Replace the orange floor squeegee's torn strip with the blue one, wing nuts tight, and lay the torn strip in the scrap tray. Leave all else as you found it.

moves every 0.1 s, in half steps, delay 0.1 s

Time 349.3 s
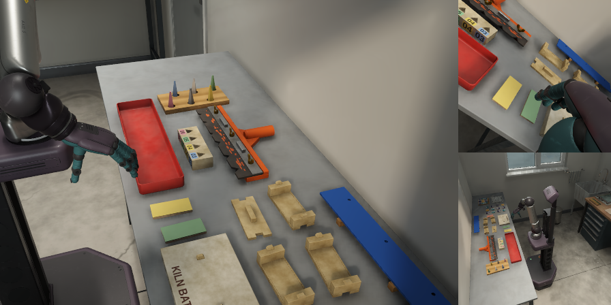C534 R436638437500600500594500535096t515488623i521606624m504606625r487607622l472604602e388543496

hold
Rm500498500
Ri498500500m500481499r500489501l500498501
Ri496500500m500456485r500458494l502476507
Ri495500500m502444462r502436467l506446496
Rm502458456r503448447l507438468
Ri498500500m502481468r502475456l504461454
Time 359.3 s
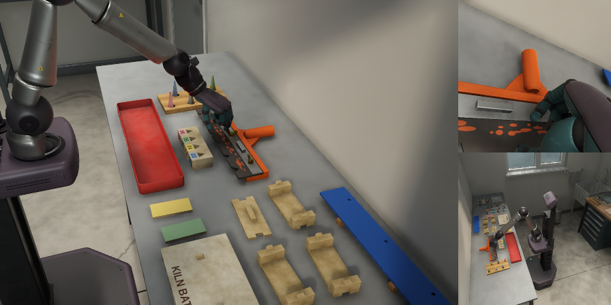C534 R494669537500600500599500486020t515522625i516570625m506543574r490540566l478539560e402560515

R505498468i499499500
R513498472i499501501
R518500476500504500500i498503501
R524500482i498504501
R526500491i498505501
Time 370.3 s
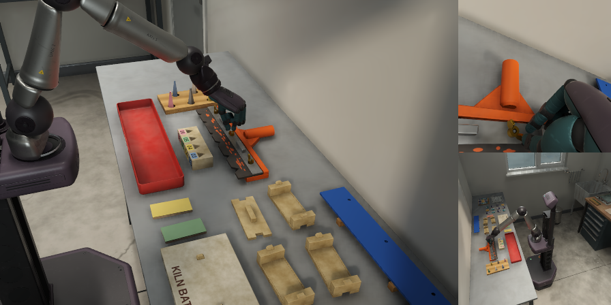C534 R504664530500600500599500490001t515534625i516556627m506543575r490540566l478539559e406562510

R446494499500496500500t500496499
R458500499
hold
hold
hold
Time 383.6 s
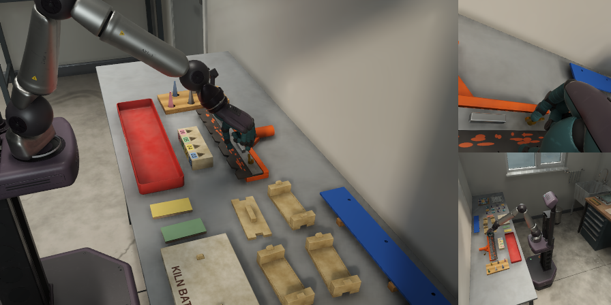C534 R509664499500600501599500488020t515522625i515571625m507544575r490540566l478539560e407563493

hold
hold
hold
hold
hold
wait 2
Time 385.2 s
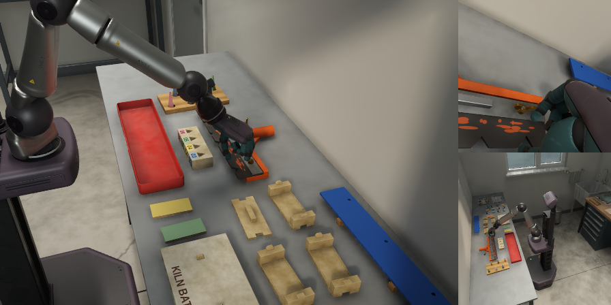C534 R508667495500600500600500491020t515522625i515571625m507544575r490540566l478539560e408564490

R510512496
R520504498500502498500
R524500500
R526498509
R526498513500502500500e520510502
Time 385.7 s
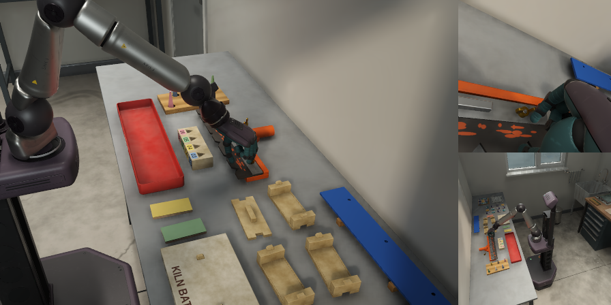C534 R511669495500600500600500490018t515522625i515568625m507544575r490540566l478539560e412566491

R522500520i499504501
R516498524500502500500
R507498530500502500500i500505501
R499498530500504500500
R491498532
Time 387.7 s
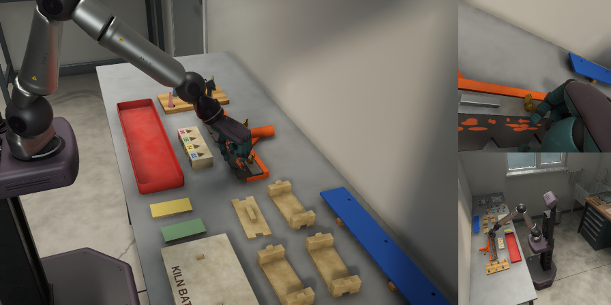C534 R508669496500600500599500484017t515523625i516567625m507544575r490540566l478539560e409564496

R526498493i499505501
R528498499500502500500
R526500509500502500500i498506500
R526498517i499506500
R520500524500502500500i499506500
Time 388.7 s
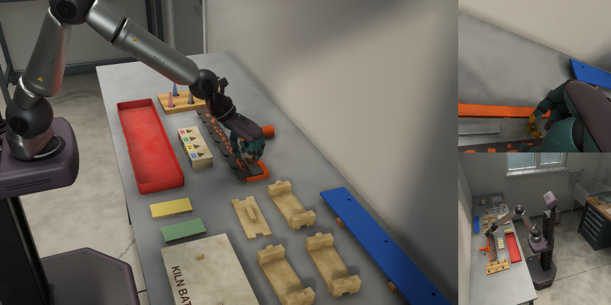C534 R514669501500600500598500481022t515523625i514576625m507544575r490540566l478539560e414566500

R476498522i501497500
R472498515i501495500
R470498507500502500500i501494500
R468500499i501493500
R470498491500502500500i501493500
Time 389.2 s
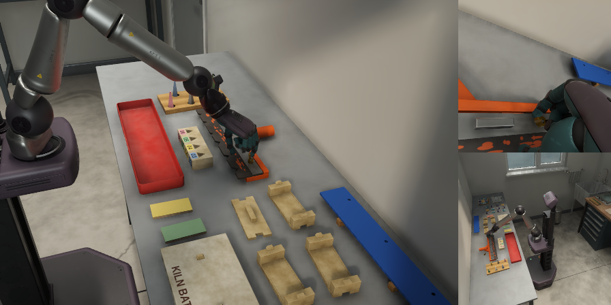C534 R510669504501600500598499479022t515522625i515575626m507544575r490540566l478539560e411564503

R472500483500502502500i501493499
R478498478i501493499
R485498472500504500500
R495498468
R503498468i499500500
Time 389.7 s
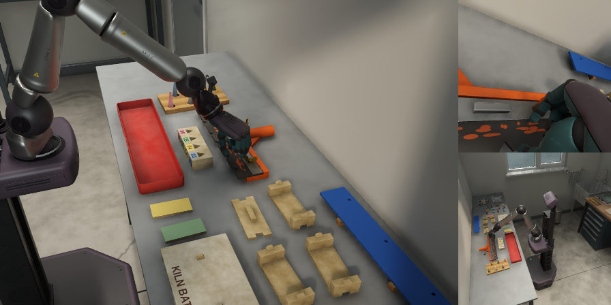C534 R506669500500600499597500478017t515522625i516566625m507544575r490540566l478539560e408563502

R511500472500502500500i498503500
R516500476i498505501
R522500482500502500500i498508501
R524500488500504500500
R526498497i500502500
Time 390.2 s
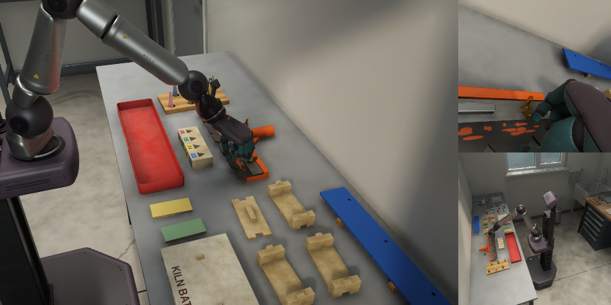C534 R509669496500600499597500476019t515523625i514571625m507544575r490540566l478539560e411564500

R526498503
R526498511500502500500
R522496516e516510502
R516498522500502500500
R509498526
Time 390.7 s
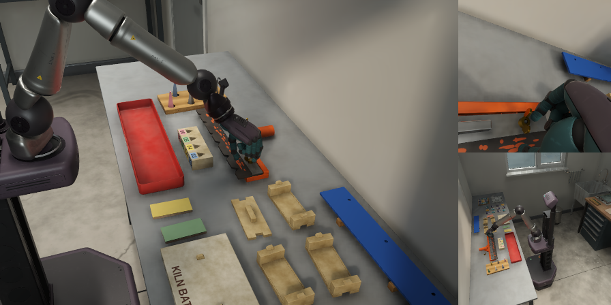C534 R514669497500600499597500475020t515523625i515571625m507544575r490540566l478539560e414566500

R506498520502502500500
hold
R500498508i501500500
Ri501499500
R498498504
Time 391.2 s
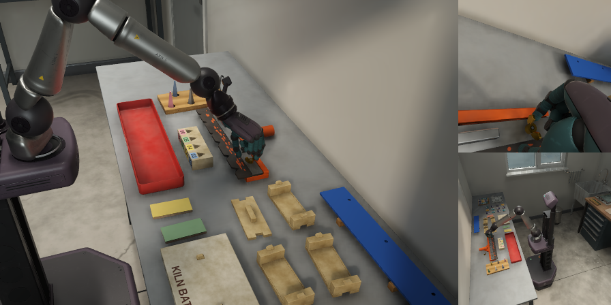C534 R515669500500600500596500474020t515523625i515572625m507544575r490540566l478539560e415566502

hold
Ri501498500
hold
R498498504
R496498512
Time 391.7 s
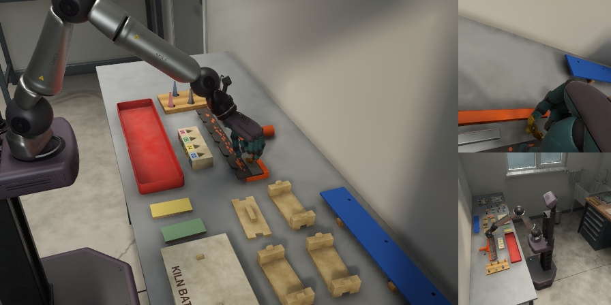C534 R515669500500600500596500474020t515522625i515572626m507544575r490540566l478539560e415566502

R492498518500502500500
R486498522i500497500
R480498522
R474498515500502500500i501496499
R470500509500502500500
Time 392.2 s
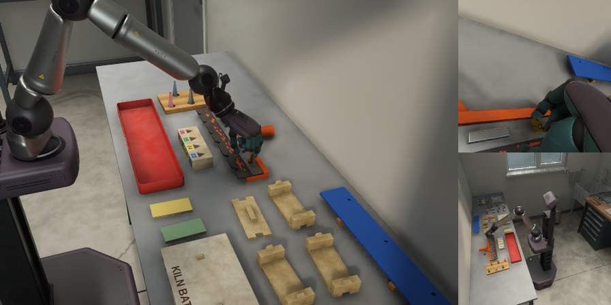C534 R513668504500600500596500473021t515522625i515573626m507544575r490540566l478539560e413565504

R468500501i501495499
R468498495500502500500
R472498485500504500500
R476498480
R485498474
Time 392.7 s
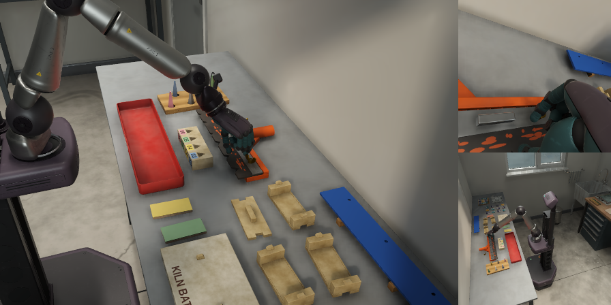C534 R507669504500600500596500471018t515522625i516569625m507544575r490540566l478539560e409563506

R491498470500502500500i499500500
R497500468500504500500i498501500
R505500470i498502500
R513500474i498503500
R518500476500502500500i499504500
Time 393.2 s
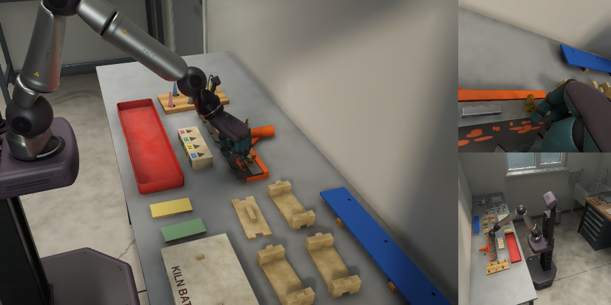C534 R507668498500600500595500470018t515522625i515568625m507544575r490540566l478539560e409563504

R524500484500502500500
R526498491500504500500i499505501
R528498499i499506501
R528498507i499507501
R526498515500502500500
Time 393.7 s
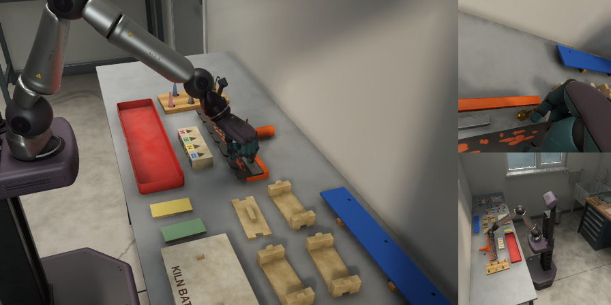C534 R512668496500600500595500468019t515523625i514570625m507544575r490540566l478539560e413565503

R522498522i500506501
R513498526500502500500
R507498530500502498500
R497498530i501500500
R496498524500502498500
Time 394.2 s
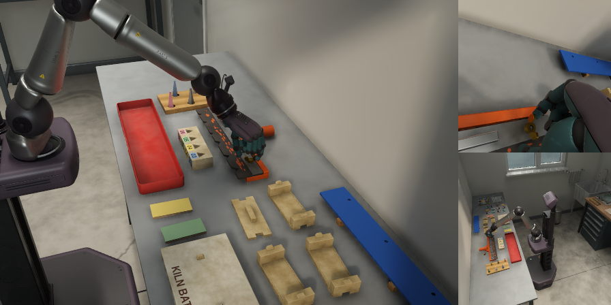C534 R515668501500600500594500466022t515523625i514576626m507544575r490540566l478539560e415566506

R502498506500502500500i501497500
R510498484t500505500i501498500
R511500460
R507500448t500505500i500499500
R503500458t500503499i500493499m500500499r500500499
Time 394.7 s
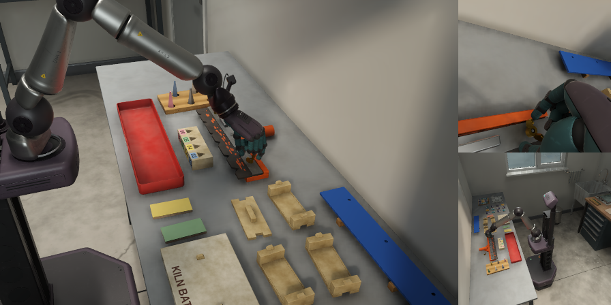C534 R516668498500600500594500466017t515527625i515574626m507544575r490540566l478539560e416567505

Rt500501500i500497500m499500500r500499500
Ri500493500
Rt500503500i500495500
Rt500504500i500494500
Rt500504500i500493500r500501500
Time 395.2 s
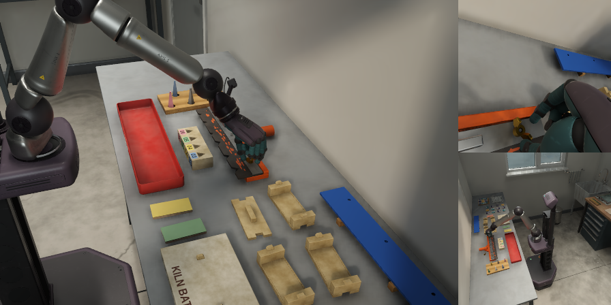C534 R517668495500600500594500466010t515529624i515567626m506543574r490540566l478539560e416567503

Rt500499500i500494500
Ri500493500
Ri501493500
Ri501493500
Ri501493499
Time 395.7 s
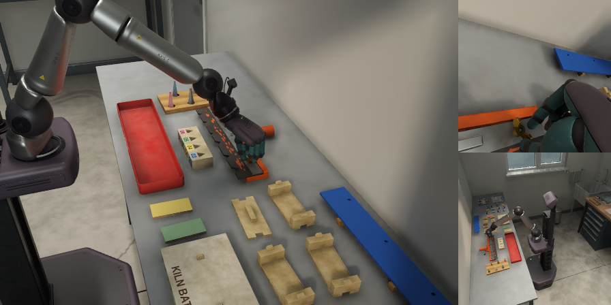C534 R517668495500600500594500466006t515529624i516556626m506544574r490540566l478539560e416567503

Rt500504499
Rt500502500i500499500
Rt500505500i500498500
Rt500503499i500497499
Rt500507498i501492497m501500498r500500498l501500498
Rt501509497i502491496m501500497r500500497
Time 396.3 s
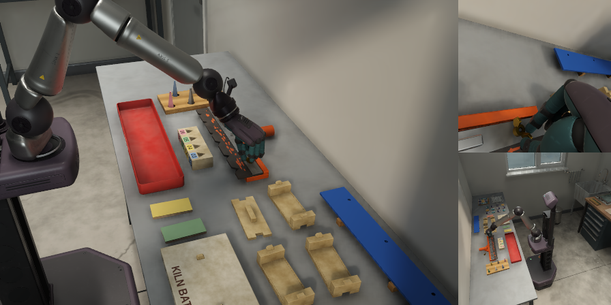C534 R517668495500600500594500466001t515531624i517550625m506544574r490540566l478539560e416567503

R498498500500496500500t501506498i501496498l501500497
R500498500500484500500t500504499i500499499m500500497r500500497
R502498500500470500500t500503499m500500497r500500497l500500498
R504498498500460500500i500497499m500500497r500500497l500500498
R504496498500460498500m500500497r500501498l500501498
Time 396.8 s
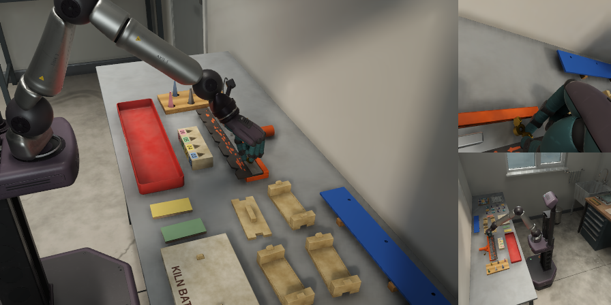C534 R517669495500600500597500474000t515532624i517550624m507544570r490540562l479539556e416567498

R502488498500472498500t500504499
R500482498t500505499m500500498r499501499l500501499
R500476500i501497499
R498474500t500507499i501496499r500501498l500501499
Rt500507498i501495498m500501498r500501498l500501498
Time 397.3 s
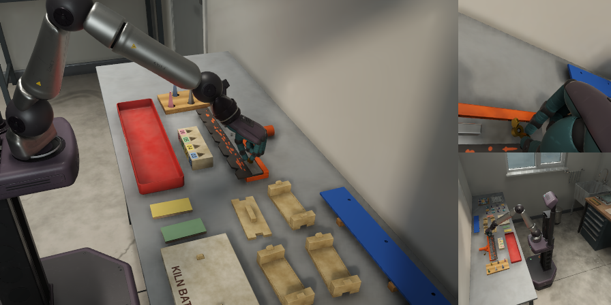C534 R517666495500600500599499489000t516533624i517548624m507544567r490541560l479540554e414567491

hold
Rt500505499i500495499
Rt499501502i499504502m500499509r500498508l501498507
hold
Rt500503501
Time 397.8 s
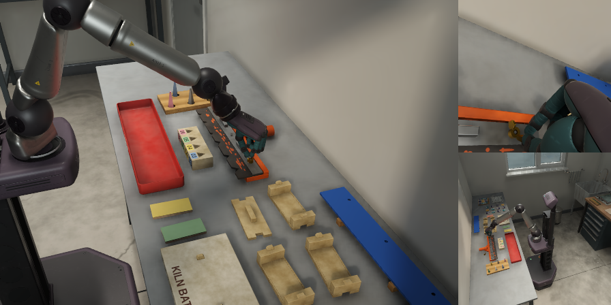C534 R517665495500600500599500489000t515536624i517549625m507544569r490540562l479540556e414567491

R494496498t501495500i499510501l500500502
R478490498500498500500t500486499i498520500
R460486499
R446490499500496500500i499514499
R446496499t500496500i500506499
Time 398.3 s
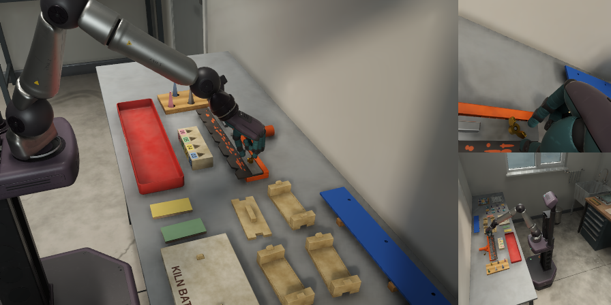C534 R514664495500600500599500490016t515525624i515567626m507544574r490540566l479539559e410565491

R460500497
hold
hold
R496500500
hold
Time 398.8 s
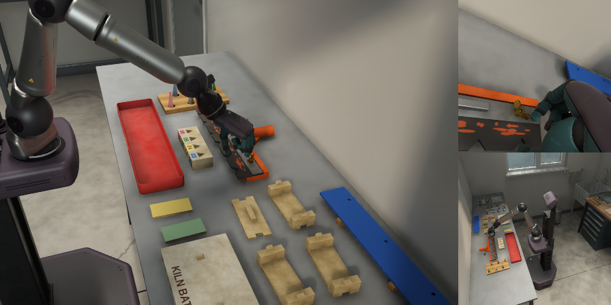C534 R508664495500600500600500491020t515522624i515571625m507544574r490540566l479539559e406563491

hold
R490502512500498500500
R482508520
R482514522
R488520514
R494522506
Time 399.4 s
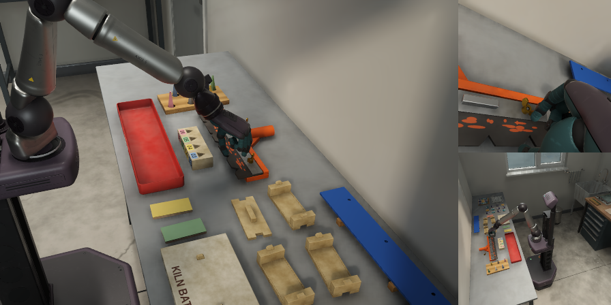C534 R506665498500600500600500492020t515522624i515571625m507544574r490540566l479539559e406563493

R498524500
R500518494502502500500
R504510486
R510504482500504500500e512508486
R516500482500504500500e514508488
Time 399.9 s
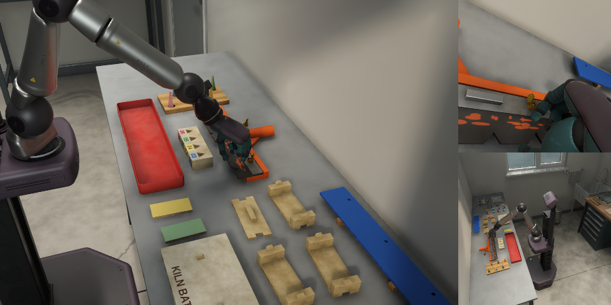C534 R507669497500600500600500491020t515522624i515570625m507544574r490540566l479539559e408564492

R522498484500506500500e518510492
R526498489500506500500
R528498497500506500500i499504500
R528500505500506500500
R524500512500506500500
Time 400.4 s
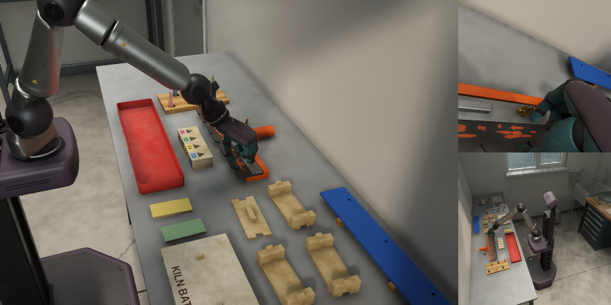C534 R512669495500600500599500487020t515522624i515572625m507544574r490540566l479539559e412566492

R520498518500506500500i500500501
R514496524i500499500
R509496526500504500500
R501498530500504500500
R493498528500506500500
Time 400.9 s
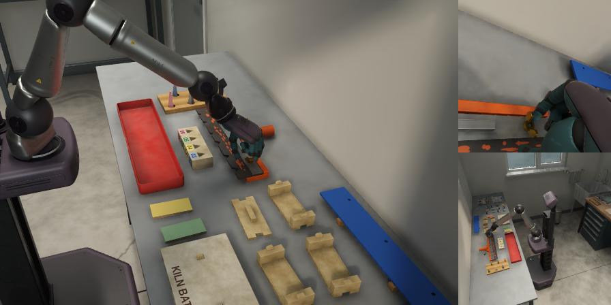C534 R515669499500600500599500484020t515522624i515571625m507544574r490540566l479539559e414566495

R485498526500506500500
R480498522500506500500
R476498518500506500500
R472498511
R470498503500504500500
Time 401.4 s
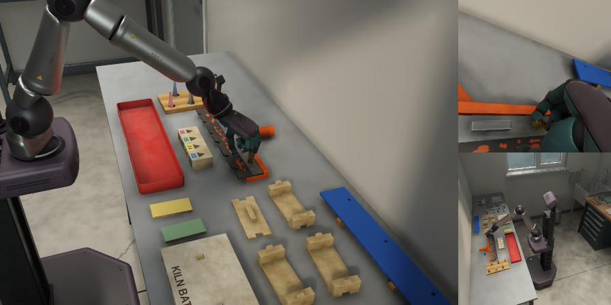C534 R511669504500600500598500480020t515522624i515571625m507544574r490540566l479539559e412565501

R470498495500504500500
R474498487500506500500
R476500482500506500500
R484498478500506500500
R489498474
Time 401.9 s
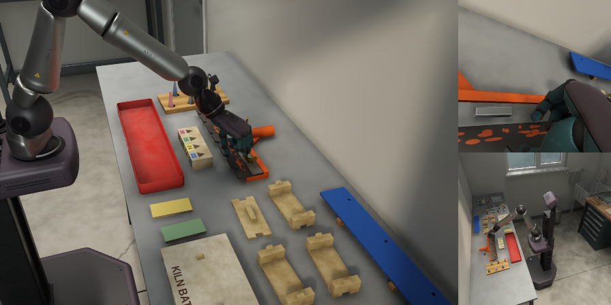C534 R507669502500600500597500477020t515522624i515571625m507544574r490540566l479539559e409563502

R497498472500504500500
R503500472500504500500
R504500480
hold
hold
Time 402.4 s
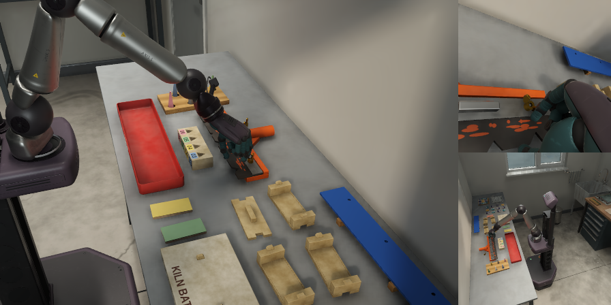C534 R507669497500600500597500475020t515522624i515571625m507544574r490540566l479539559e409563501

hold
hold
R506498494500502500500
R514498488500504500500
R522498488500506500500
